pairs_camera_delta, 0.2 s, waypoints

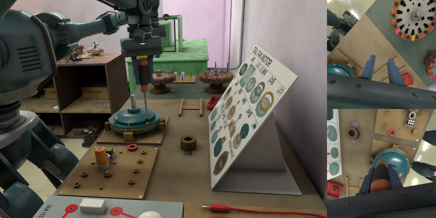R -59 -88 782, 5 93 35, -96 14 -24, 29. L -44 -225 1108, 5 93 36, 89 -21 41, 30. Base. Camera 386, -5 -93 -36

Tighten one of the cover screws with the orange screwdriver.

R: position x=+0 y=-1 z=+0 rotation rx=+0.4 ry=+14.1 rz=+5.1 grip=-29 | L: position x=+0 y=+0 z=+0 rotation rx=+0.1 ry=-0.1 rz=-0.1 | base forward=+0 left=+0 turn_left=+0.0
